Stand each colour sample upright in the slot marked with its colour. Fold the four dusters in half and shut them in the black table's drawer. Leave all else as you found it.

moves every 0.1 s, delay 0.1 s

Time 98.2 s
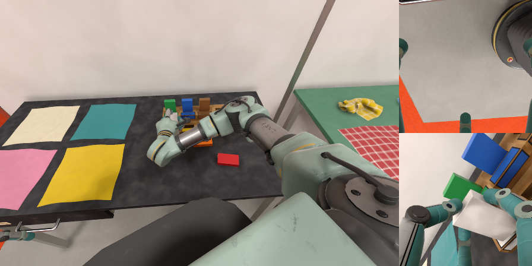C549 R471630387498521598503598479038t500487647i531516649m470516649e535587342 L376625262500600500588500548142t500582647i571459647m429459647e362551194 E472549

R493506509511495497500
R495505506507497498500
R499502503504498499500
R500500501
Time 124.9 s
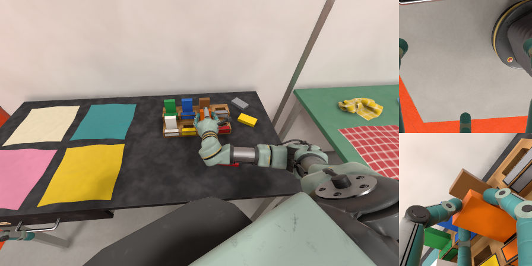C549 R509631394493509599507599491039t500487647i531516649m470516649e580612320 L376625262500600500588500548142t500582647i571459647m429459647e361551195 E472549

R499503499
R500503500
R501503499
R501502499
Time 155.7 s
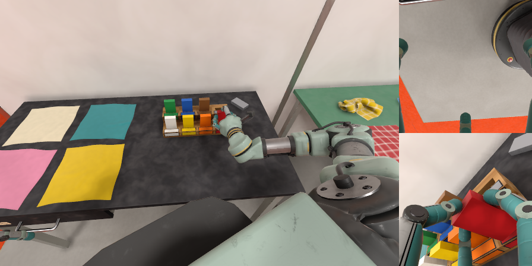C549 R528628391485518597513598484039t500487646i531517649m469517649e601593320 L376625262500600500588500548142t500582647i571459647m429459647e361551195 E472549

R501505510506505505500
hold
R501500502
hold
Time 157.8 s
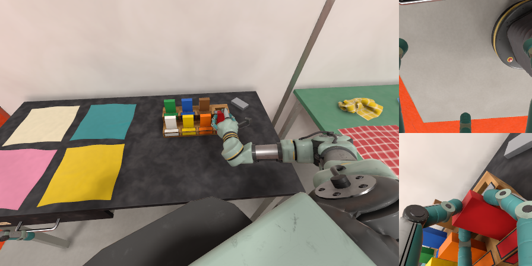C549 R529635396492510599504599490039t500487646i531517649m469517649e596601319 L376625262500600500588500548142t500582647i571459647m429459647e361551195 E472549

hold
R501501500500500502500
R502503500
R502505500500500503500
R503506499
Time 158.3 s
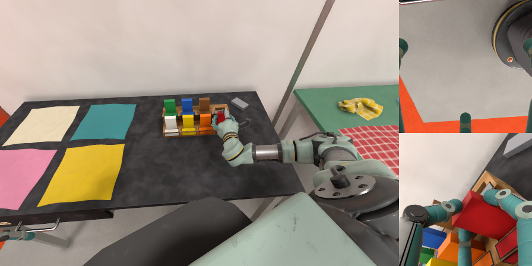C549 R529636396492510599502599490039t500487646i531517649m469517649e596601319 L376625262500600500588500548142t500582647i571459647m429459647e361551195 E472549

R502506499500500502500
R501505499
R500504499
hold
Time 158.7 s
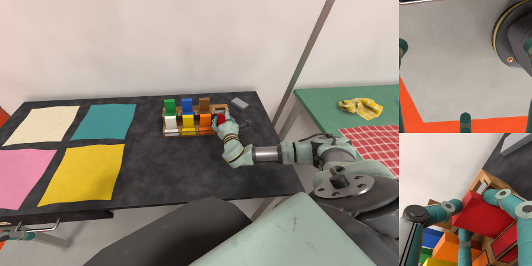C549 R530638396492510599500599490039t500487646i531517649m469517649e596602319 L376625262500600500588500548142t500582647i571459647m429459647e361551195 E472549

R501501499
hold
hold
hold
Rt500495500i509505500m491505500
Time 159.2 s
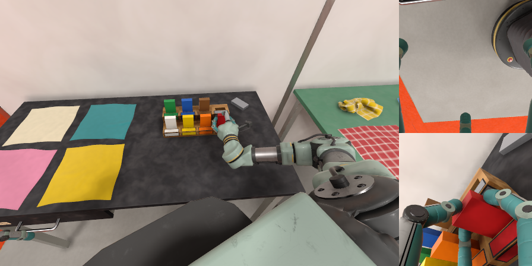C549 R530639396492510599500599490039t500487646i531517649m469517649e595602318 L376625262500600500588500548142t500582647i571459647m429459647e361551195 E472549

Rt500492500i513507500m487507500
Rt500489499i513508500m487508500
Rt500495500i510506499m491506499
Rt500500501i502502499m499502499
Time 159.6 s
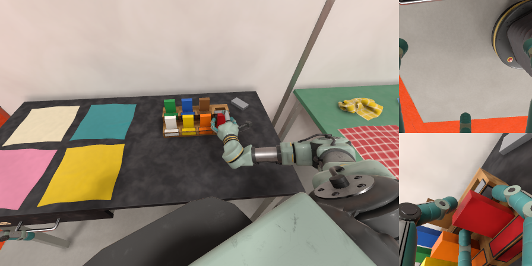C549 R530639396492510599500599490062t500478645i542523649m458523649e595602318 L376625262500600500588500548142t500582647i571459647m429459647e361551195 E472549

Rt500503501i498500498m502500498
Rt500503501m503499498
hold
hold
hold
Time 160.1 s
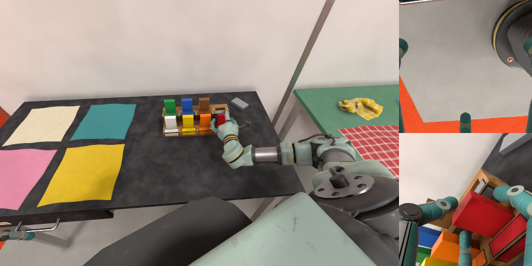C549 R530639396492510599500599490059t500481646i541524647m460523647e595602318 L376625262500600500588500548142t500582647i571459647m429459647e361551195 E472549

R501498493
R502497485
R503495473
R504493466500501501500e510501491
R509490469499505505500
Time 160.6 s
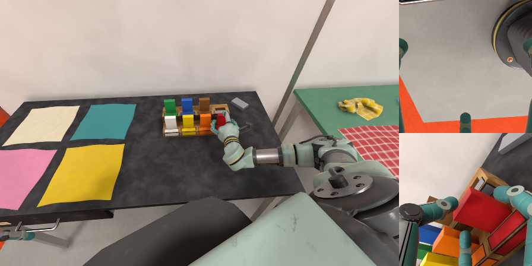C549 R530638392492510599501599490059t500481647i541524647m460523647e597603317 L376625262500600500588500548142t500582647i571459647m429459647e361551195 E472549

R514488477497510509500
R520485485496515513500
R522484488496517516500
R523484488496518517500
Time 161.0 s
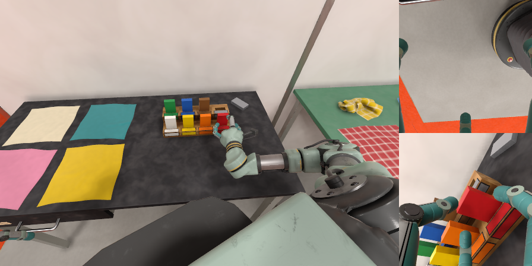C549 R534635384500513599492599487059t500481647i541524647m460523647e599604314 L376625262500600500588500548142t500582647i571459647m429459647e361551195 E472549

R523485489496518517500
R523488494496519517500
R523491499496519517500
R522495504496519517500
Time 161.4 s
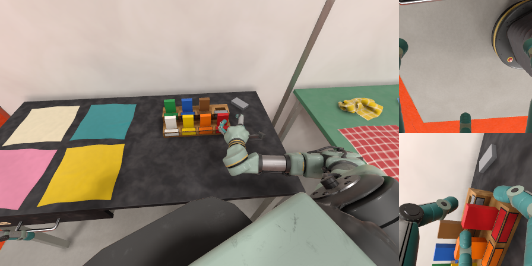C549 R542630381516519597471595486059t500481647i541524647m460523647e600607309 L376625263500600500588500548142t500582647i571459647m429459647e361551195 E472549

R522497506496519517500
R522498508496518517500
R523498508496518517500
R523498509496518517500
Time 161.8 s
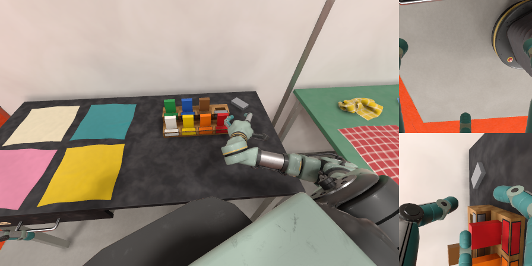C549 R549630382532528591450586491059t500481647i541524647m460523647e597612307 L376625263500600500588500548142t500582647i571459647m429459647e361551195 E472549

R523498508496519517500e486512499
R522497509496519517500
R522497509496519517500
R522497509496518517500
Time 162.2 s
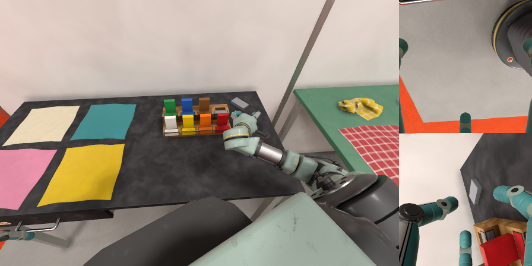C549 R557630385543539581434575499059t500481647i541524647m460523647e593616306 L376625263500600500588500548142t500582647i571459647m429459647e361551195 E472549

R523498509495518517500
R523498509495518516500
R523498509495518517500
R523498509496518517500
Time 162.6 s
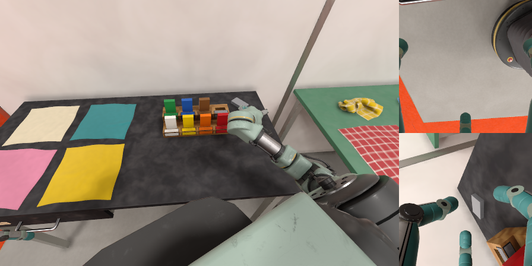C549 R564629388550552569422561510059t500481647i541524647m460523647e588620306 L376624262500600500588500548142t500582647i571459647m429459647e361551195 E472549

R523498508496518517500
R524499508496518516500
R524500506496518516500
R524501505496518517500
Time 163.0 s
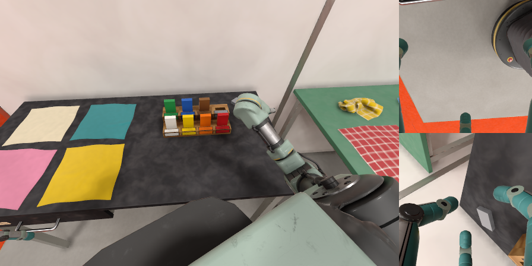C549 R572630391551565556415546525059t500481647i541524647m460523647e580622308 L376624262500600500588500548142t500582647i571459647m429459647e361551195 E472549

R524502504496519517500
R524503504496519517500
R524504504496518517500
R524503503496518517500
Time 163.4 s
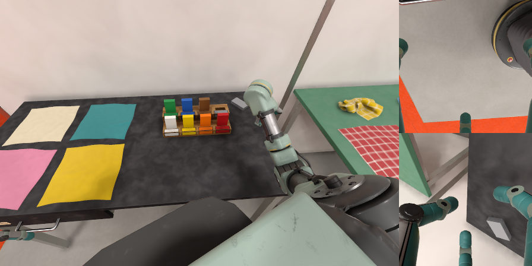C549 R579631392548577542414531541059t500481647i541524647m460523647e573622312 L376624262500600500588500548142t500582647i571459647m429459647e361551195 E472549

R525503503496518517500
R524503503495518517500
R525503503495518516500e494483521
R524503503495518516500
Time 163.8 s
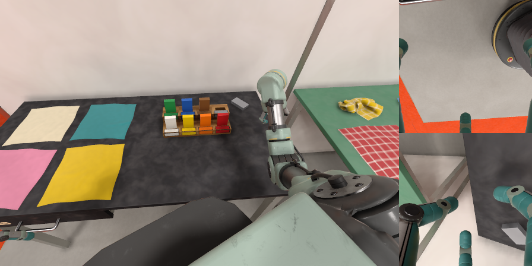C549 R587633393539587529420517557059t500481647i541524647m460523647e568619317 L376624262500600500588500548142t500582647i571459647m429459647e361551195 E472549

R525503503496519516500
R525504503496519517500
R525505503496518517500
R525508503496518517500
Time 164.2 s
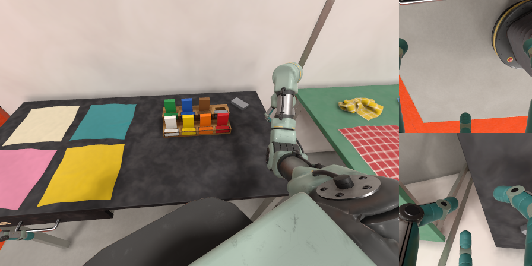C549 R594635394527595517431507572059t500481647i541524647m460523647e567613324 L376624262500600500588500548142t500582647i571459647m429459647e361551194 E472549

R525512502496518517500
R524516502496517516500
R522518502497516515500
R519517501497514512500
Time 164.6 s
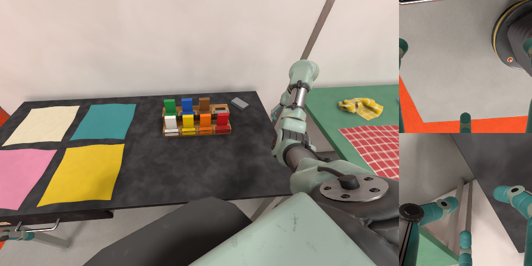C549 R602639395510599508446499584059t500481647i541524647m460523647e572605329 L376624262500600500588500548142t500582647i571459647m429459647e361551194 E472549

R516514501498511510500
R510508500499507506500
hold
hold
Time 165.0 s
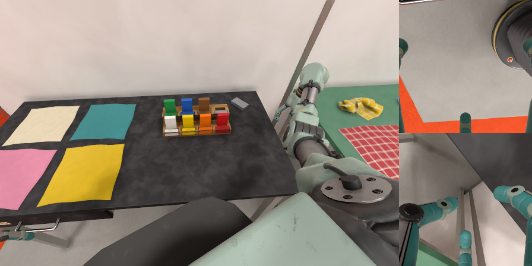C549 R607644395499600504459496591059t500481647i541524647m460523647e579599330 L376624262500600500588500548142t500582647i571459647m429459647e361551194 E472549

hold
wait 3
R499499498
hold
hold
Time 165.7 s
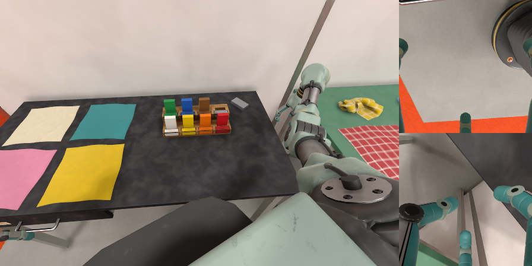C549 R607645396498600505460495591059t500481647i541524647m460523647e579599330 L376624262500600500588500548142t500582647i571459647m429459647e361551194 E472549

hold
B500499501
B501494510
B502485526
B503475545
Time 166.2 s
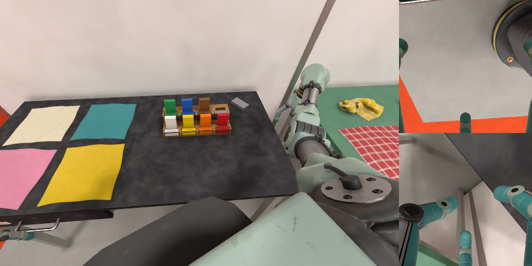C549 R607644396498600505460495591059t500481647i541524647m460523647e580599330 L376625263500600500588499548142t500582647i571459647m429459647e361551195 E472549

B505466559
B506461567
B506460569
B506463564
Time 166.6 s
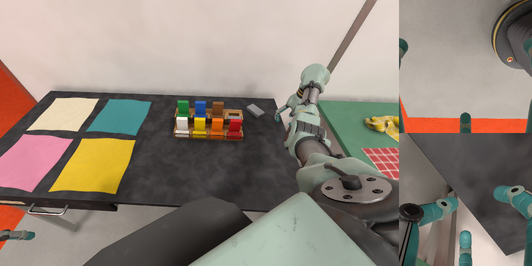C549 R607644396498600505460495591059t500481647i541524647m460523647e580599331 L376625263500600500588499548142t500582647i571459647m429459647e361551196 E472549

B505469554
B503479537
B501490518
R498495496
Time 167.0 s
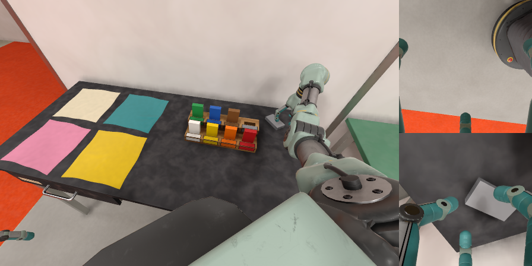C549 R606645395498600504460495591059t500481647i541524647m460523647e578599329 L375624262500600500588500548142t500582647i571459647m429459647e360551193 E472549

hold
hold
hold
hold
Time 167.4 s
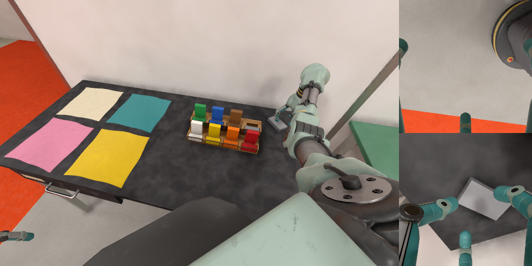C549 R607644396498600505460495591059t500481647i541524647m460523647e580600330 L376625262500600501588499548142t500582647i571459647m429459647e362551195 E472549

hold
hold
hold
hold
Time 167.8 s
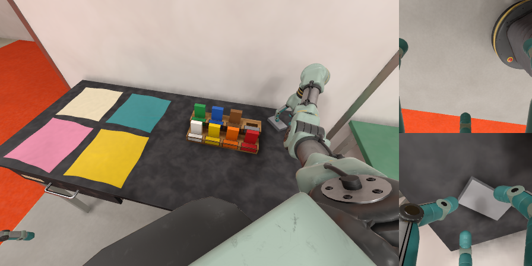C549 R607645395498600505460495591059t500481647i541524647m460523647e579599330 L376624262500600500588500548142t500582647i571459647m429459647e361551194 E472549

R499503498
R499508498
R499513497
R499515497
